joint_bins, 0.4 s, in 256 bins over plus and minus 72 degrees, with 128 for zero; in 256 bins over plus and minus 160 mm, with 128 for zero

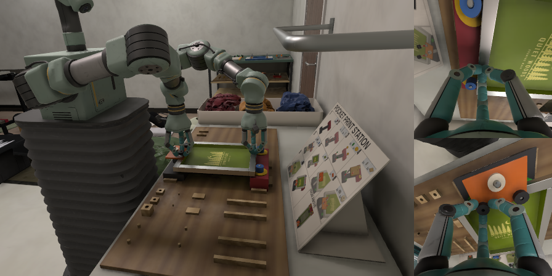R joints 107 9 -118 119 -107 71 -135, 365 -7 107, 0 0 -100, 76 65 0, 22, tips 0 -19 147, 17 10 148, -16 9 147. L joints 98 2 -126 52 -83 81 -126, 625 48 97, 0 0 -100, -81 -59 0, 0, tips 0 4 146, 5 -5 146, -5 -5 146. Torso joints 327. Base. Camera 661 -829 521, -21 90 -39, 98 21 -6

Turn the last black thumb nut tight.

120 131 137 128 119 141 209 7 128 136 124 117 123 121 138 122 121 128 128 128 128 128 128 128 42 128 128 128 128 128 128 128 128 128 129 128 128 128
